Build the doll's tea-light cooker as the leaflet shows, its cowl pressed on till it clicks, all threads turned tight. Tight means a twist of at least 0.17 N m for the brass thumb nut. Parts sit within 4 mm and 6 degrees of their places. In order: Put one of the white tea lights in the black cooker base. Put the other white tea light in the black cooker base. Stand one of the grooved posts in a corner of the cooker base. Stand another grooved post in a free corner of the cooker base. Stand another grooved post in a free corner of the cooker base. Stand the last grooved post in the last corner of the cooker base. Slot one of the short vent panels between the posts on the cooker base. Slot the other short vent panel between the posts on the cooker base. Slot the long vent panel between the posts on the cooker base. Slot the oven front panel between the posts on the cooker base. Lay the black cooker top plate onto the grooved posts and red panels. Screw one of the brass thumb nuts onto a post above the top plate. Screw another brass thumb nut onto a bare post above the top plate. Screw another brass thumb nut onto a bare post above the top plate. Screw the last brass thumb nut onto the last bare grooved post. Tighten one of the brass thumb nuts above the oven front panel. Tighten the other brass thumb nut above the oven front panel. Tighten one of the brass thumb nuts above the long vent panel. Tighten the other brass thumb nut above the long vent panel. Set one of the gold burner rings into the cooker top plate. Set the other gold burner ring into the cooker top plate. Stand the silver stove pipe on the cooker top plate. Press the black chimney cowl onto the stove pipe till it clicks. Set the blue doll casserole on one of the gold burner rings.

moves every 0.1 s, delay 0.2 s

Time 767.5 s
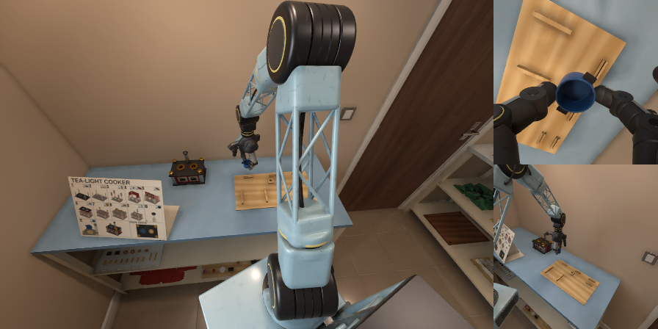C544 R498663429501600500451500587039t500467676i530594676m500530678r470595676e524516347

R434500513501497501500
R434500513501496501500
R435499513501496500500
R435500514500496500500
R434500514500497501500
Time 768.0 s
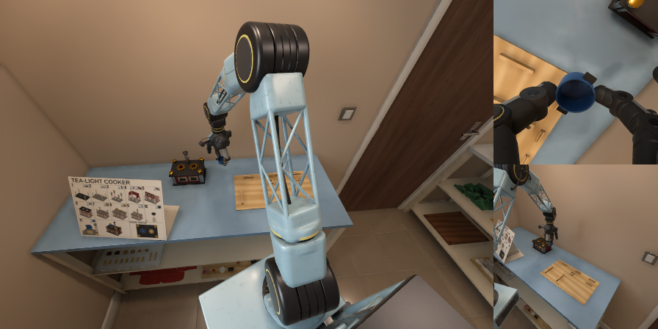C544 R463663436500600500445500584039t500467676i530594676m500530678r470595676e510524356

R434500514501497501500
R435501513501497501500
R436504512501497501500e468530517
R442509512501497500500
R449514511
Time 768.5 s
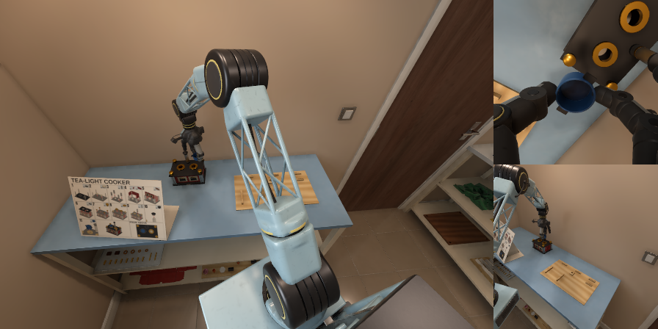C544 R429663444500600500441500580039t500467676i530594676m500530678r470595676e492536365

R458520508500498501500
R468524506
R481526505501499501500
R490524503
R496519500
